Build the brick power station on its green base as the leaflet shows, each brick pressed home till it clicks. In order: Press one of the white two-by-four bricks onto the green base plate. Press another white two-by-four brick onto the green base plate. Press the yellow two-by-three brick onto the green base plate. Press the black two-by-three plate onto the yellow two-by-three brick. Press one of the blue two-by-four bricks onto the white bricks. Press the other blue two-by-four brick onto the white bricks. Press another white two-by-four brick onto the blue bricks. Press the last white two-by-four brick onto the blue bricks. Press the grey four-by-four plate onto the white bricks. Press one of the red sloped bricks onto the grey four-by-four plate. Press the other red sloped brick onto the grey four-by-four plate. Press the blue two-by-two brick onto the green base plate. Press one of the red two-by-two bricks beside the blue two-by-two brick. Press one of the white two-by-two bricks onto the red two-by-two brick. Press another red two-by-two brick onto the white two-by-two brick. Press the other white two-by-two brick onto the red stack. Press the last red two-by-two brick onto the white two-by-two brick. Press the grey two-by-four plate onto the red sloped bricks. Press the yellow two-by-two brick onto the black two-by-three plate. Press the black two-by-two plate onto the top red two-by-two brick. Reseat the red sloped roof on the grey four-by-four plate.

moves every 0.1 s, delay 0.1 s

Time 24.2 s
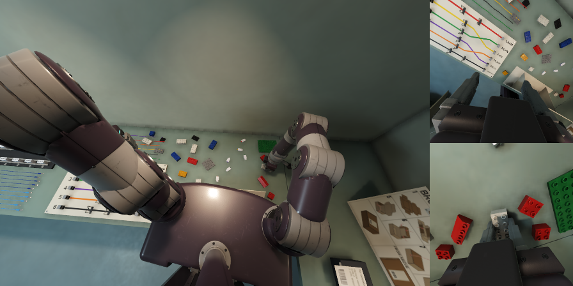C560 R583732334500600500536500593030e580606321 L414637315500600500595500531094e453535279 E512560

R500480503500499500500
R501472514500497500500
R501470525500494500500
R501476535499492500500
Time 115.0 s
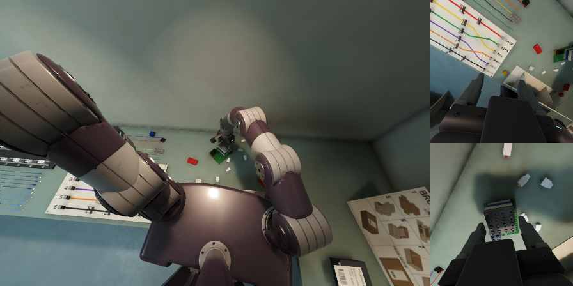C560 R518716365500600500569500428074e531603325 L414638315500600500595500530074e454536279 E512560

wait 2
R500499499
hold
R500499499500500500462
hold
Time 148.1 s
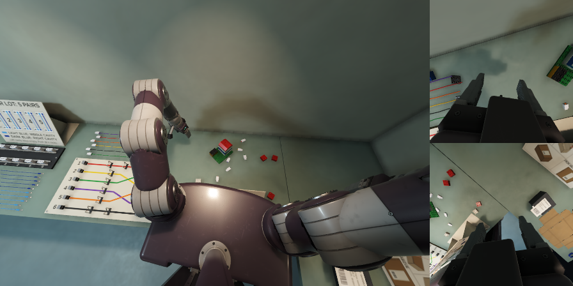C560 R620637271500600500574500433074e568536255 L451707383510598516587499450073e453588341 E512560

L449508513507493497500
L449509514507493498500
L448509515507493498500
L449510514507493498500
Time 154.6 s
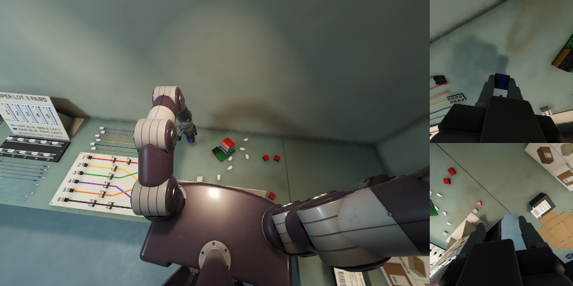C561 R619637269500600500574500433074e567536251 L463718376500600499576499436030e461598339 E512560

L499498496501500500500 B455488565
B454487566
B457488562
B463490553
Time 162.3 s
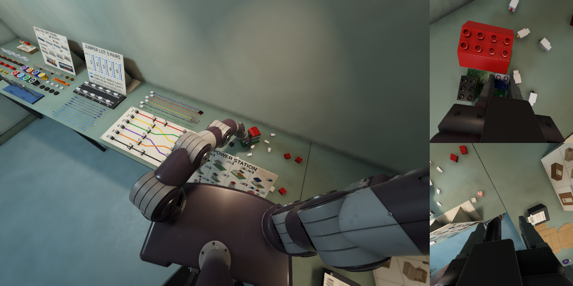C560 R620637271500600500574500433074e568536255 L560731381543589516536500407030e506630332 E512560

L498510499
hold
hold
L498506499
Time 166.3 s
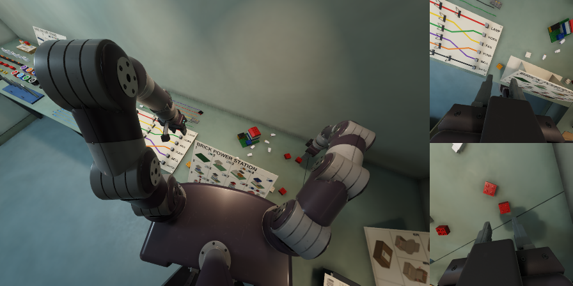C560 R636716347499600499573501568046e605608310 L458647345504599516598499479038e460537290 E512560

R501525506502496499500 L455482469494485502500
R500515502 L454484469494485502500
R500506500 L454485469494486501500
L454486468494486501500
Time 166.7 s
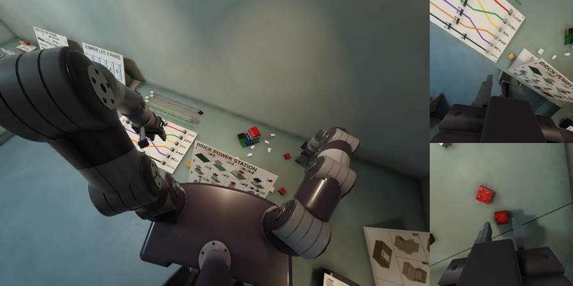C560 R636724349500600500570500571046e605617311 L439640332501599510600499501038e458535280 E512560

R500499499500500500500 L453491469494485501500
L452497471494485501500
L456499475495486501500
L463500480495489500500
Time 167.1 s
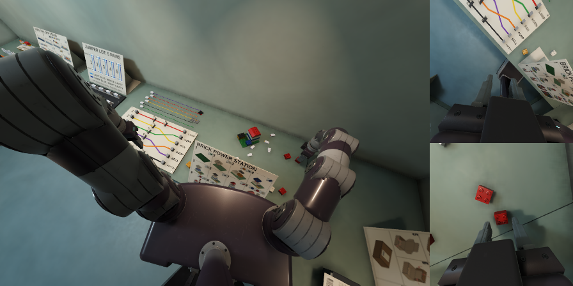C560 R636724349500600500570500571046e606617311 L420638320501600504597499523038e454535279 E512560

L474500486496493501500
L484500491498495501500
L492499495
hold
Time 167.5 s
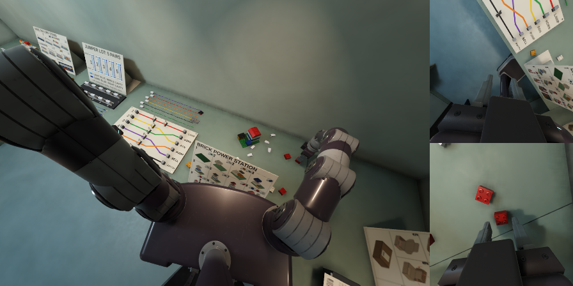C560 R636724349500600500570500571046e606617311 L412638316501600501595499531038e451535281 E512560

hold
hold
hold
R499499499
R498499500
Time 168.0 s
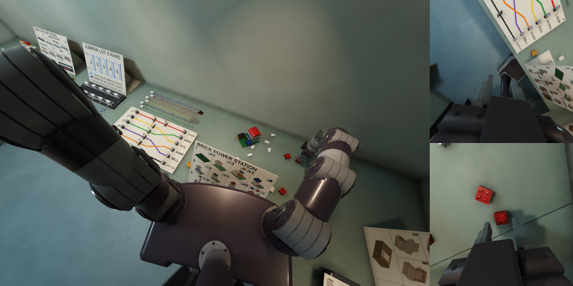C560 R636724348500600500570500571046e606617311 L412638316500600500595500531038e451535281 E512560

hold
hold
hold
R500507498
R500516498
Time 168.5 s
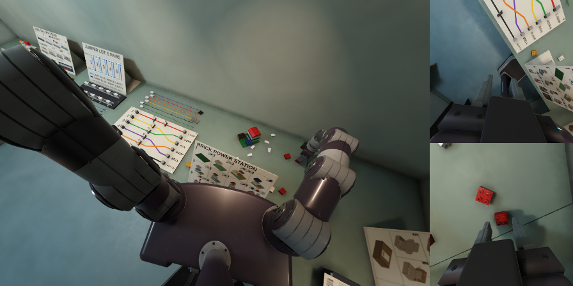C560 R636724349500600500570500571046e605617311 L412638316500600500595500531038e451535281 E512560

R500519499
R500517499
R500511499
R500506499
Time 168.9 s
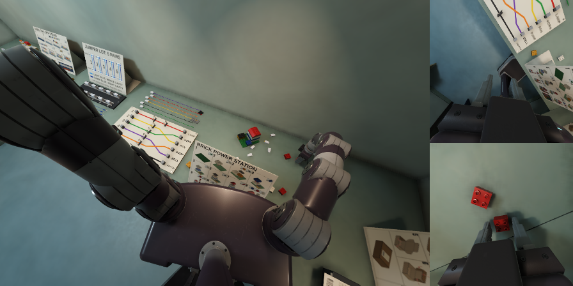C560 R636733348500600500570501571046e605626310 L412638316500600500595500531038e451535281 E512560

hold
R499500499
hold
hold
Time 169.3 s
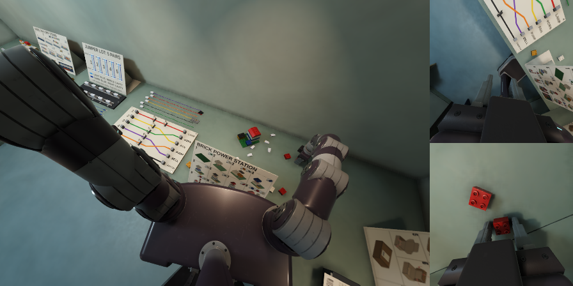C560 R636734348500600500570500571046e605627310 L412638316500600500595500531038e451535281 E512560

R500499500500500500460
R500499500500500500460
R500499499500500500469
hold
R499497499
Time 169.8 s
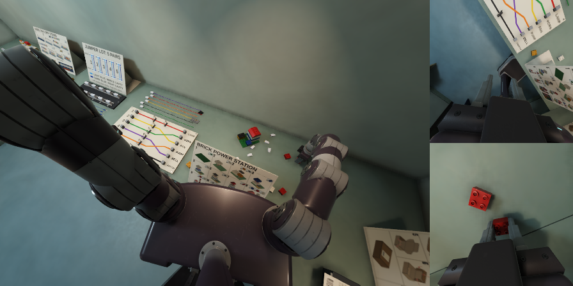C560 R636734348500600500570500571030e605628310 L412638316500600500595500531038e451535281 E512560

R498489499
R497478500500499500500
R490467503500496500500
R481460506500493500500
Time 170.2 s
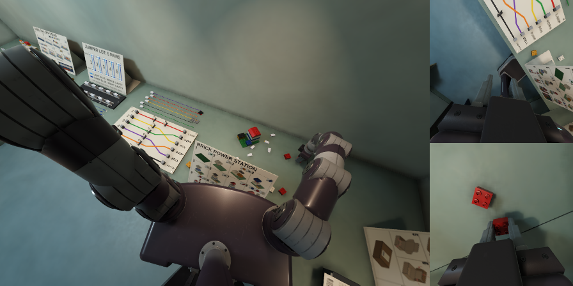C560 R636729348500600500570500571030e605622311 L412638316500600500595500531038e451535281 E512560

R470461509499489500500
R461466511499485501500
R456473513499483501500
R453478515500482501500
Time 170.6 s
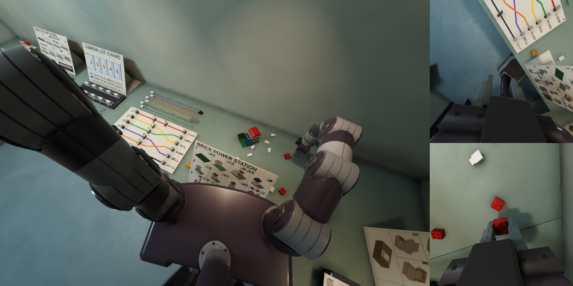C560 R622712353501600500555499583030e596600316 L412638316500600500595500531038e451535281 E512560

R451483516500482501500
R450487516499482501500
R450490516500481501500
R450492515500481501500
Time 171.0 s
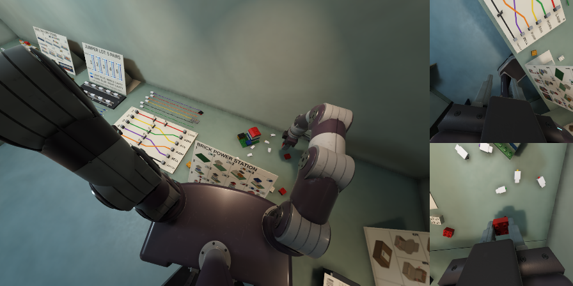C560 R600705360501600500531500595030e582593321 L412638316500600500595500531038e451535281 E512560

R450493515500481500500
R450495516500481500500
R450496516500481501500
R451497516500481501500
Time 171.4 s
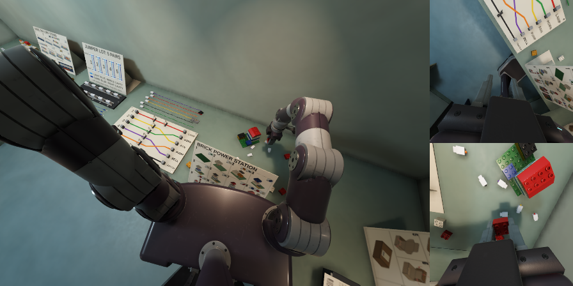C560 R579703367501600500502500600030e568592324 L412638316500600500595500531038e451535281 E512560

R451498516500481501500
R451500515500482501500
R457502513501484501500
R465504511501487501500
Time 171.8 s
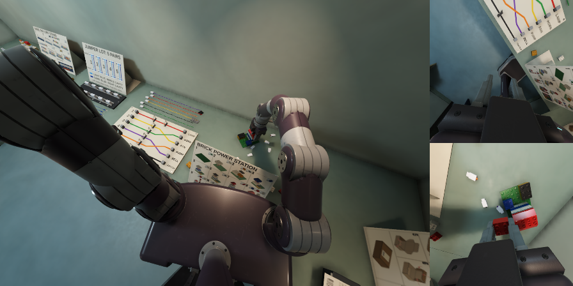C560 R558703374501600500475501597030e556595327 L412638316500600500595500531038e452535281 E512560

R479506506500492501500
R491508502500496500500
hold
R501501499
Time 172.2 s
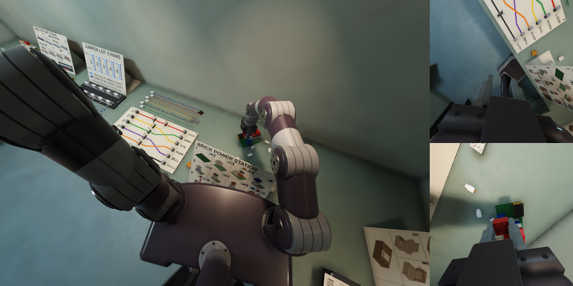C560 R550706377500600499464501593030e552599328 L412638316500600500595500531038e452535281 E512560

L501499498
hold
hold
hold
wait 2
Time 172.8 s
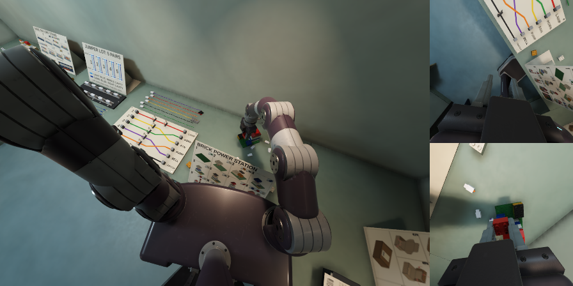C560 R550706377500600500464501593030e552599328 L412638316500600500595500531038e452535281 E512560

R502499499
hold
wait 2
R501506498
R501513497
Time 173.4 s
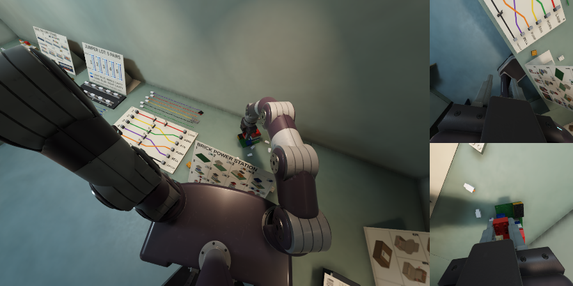C560 R550706377500600500464500593030e553600328 L412638316500600500595500531038e452535281 E512560

R502520497501501500500
R503526497
R502529497
R501529499501501500500
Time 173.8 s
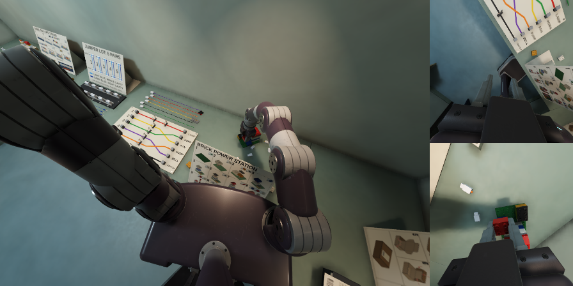C560 R551717376500600499465501594030e553610329 L412638316500600500595500531038e452535281 E512560

R500527500
R500523499
R501515499
R501508499
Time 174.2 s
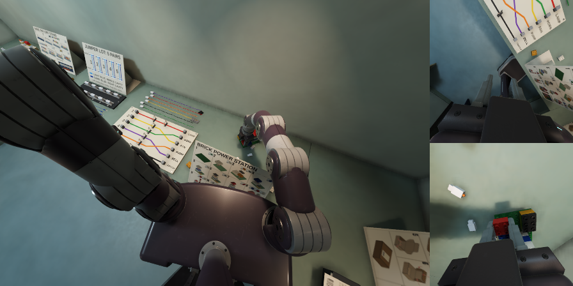C560 R551727376501600500466501594030e553618329 L412638316500600500595500531038e452535281 E512560

hold
R500500499
hold
hold
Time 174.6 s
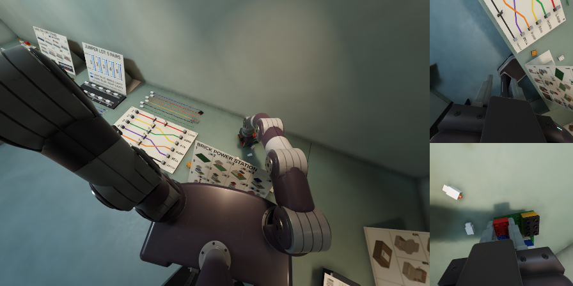C560 R551729376501600500466500594030e553621329 L412638316500600500595500531038e452535281 E512560

R501499499
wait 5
R502500499500501501500
R503501499
R503502499
R502502499
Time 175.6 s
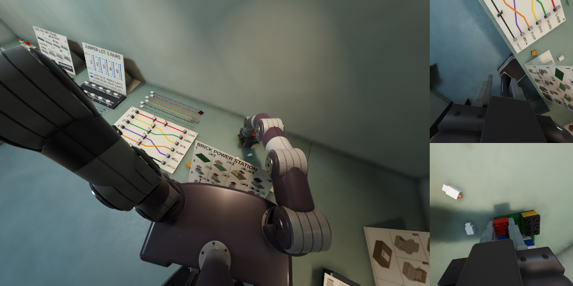C560 R552730376500600500467500594030e554622329 L412638316500600500595500531038e452535281 E512560

R501502499
R501503499
R501503499
R500502499
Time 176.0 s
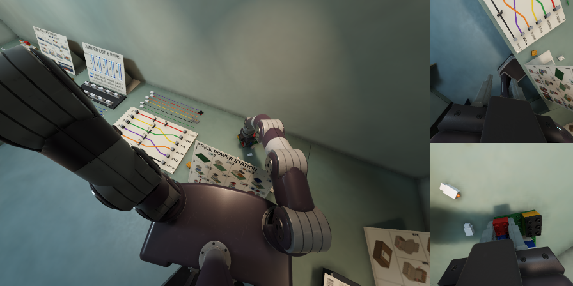C560 R552731376500600500467500594030e554623329 L412638316500600500595500531038e452535281 E512560

hold
hold
R500502499500500500500
hold
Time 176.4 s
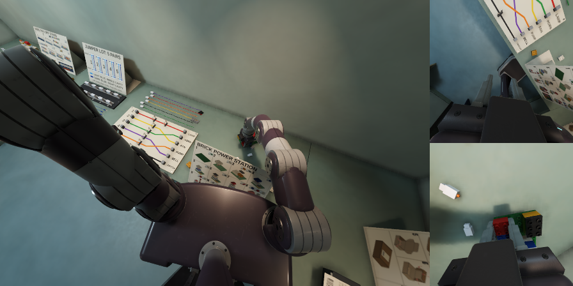C560 R552731376500600500467500594030e554623329 L412638316500600500595500531038e452535281 E512560

hold
R501506499
R501509499
R501509499
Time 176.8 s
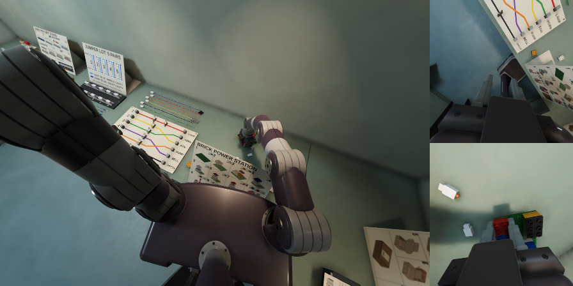C560 R552732377500600500467500594030e554625329 L412638316500600500595500531038e452535281 E512560

R500510499
hold
hold
R501506499
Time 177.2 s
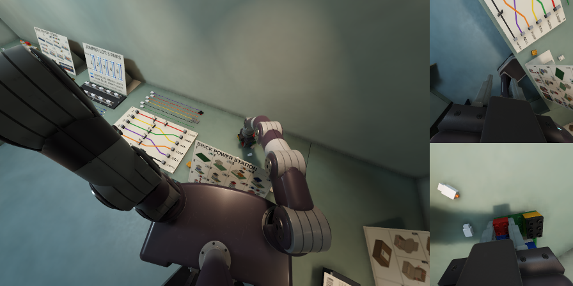C560 R552732377500600500467500594030e554625330 L412638316500600500595500531038e452535282 E512560

R501502498
R501501498
hold
hold
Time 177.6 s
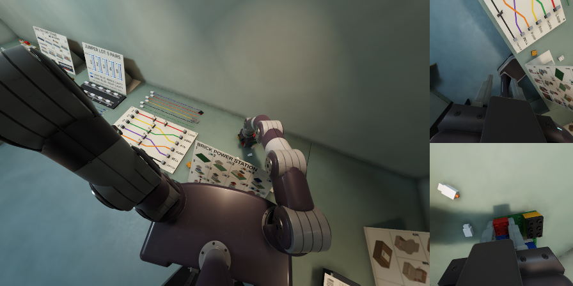C560 R552732376500600500467500594030e554624328 L412638316500600500595500531038e452535281 E512560

R500501499500500500516
hold
hold
hold
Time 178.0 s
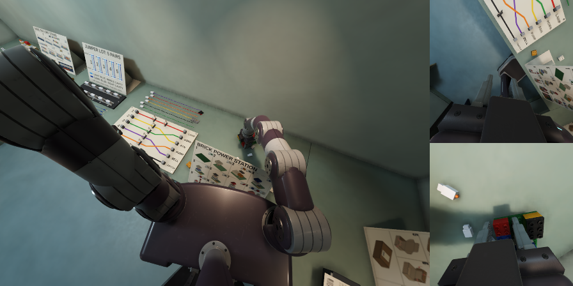C560 R552733376500600500467500594046e554625328 L412638316500600500595500531038e452535281 E512560

R501497498
R501489498
R499480498500499500500
R490478495500494501500
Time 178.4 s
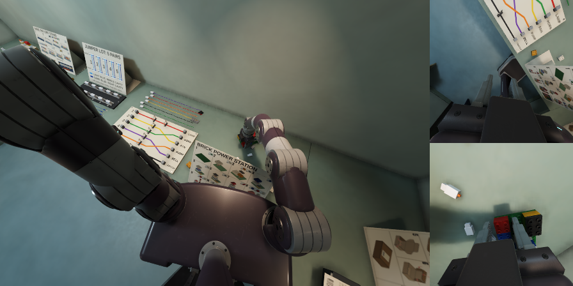C560 R552728376500600500466500594046e553619329 L412638316500600500595500531038e452535281 E512560

R481480491499489502500
R475487487499485502500
R473493486498483502500
R472496485498483502500
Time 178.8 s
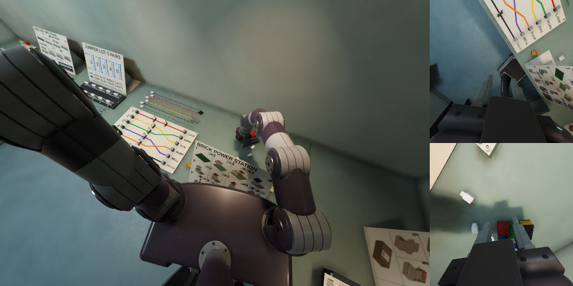C560 R542722371498600499447500585046e548611328 L412638316500600500595500531038e452535281 E512560

R471497485498483502500
R471498486498483502500
R472499485498483502500
R472499485498483502500
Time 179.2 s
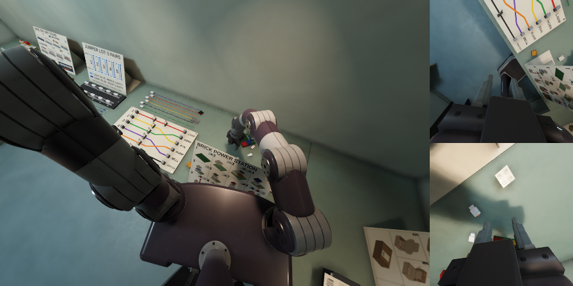C560 R529722365496600495427501568046e540609327 L412638316500600500595500531038e452535281 E512560

R472499485498483502500
R472499485498483502500
R473500486498483502500
R476501487498485502500
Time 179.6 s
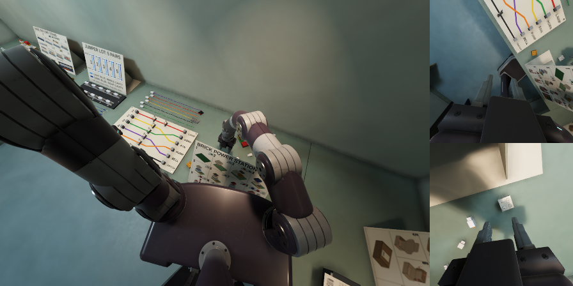C560 R516722359496600491412500547046e532609324 L412638316500600500595500531038e452535281 E512560

R480502489498487501500
R486503492499491501500
R493504494499495501500
R498502497
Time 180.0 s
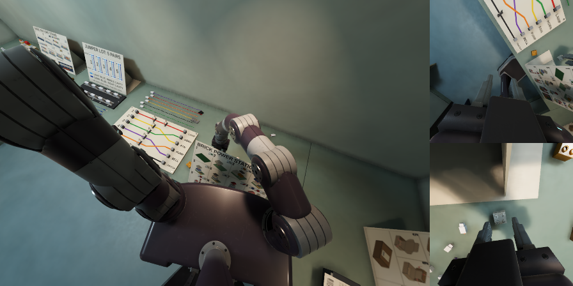C560 R510724355496599488406500533046e528611323 L412638316500600500595500531038e452535281 E512560

hold
hold
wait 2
R503507499501501500500
R505516499501502500500
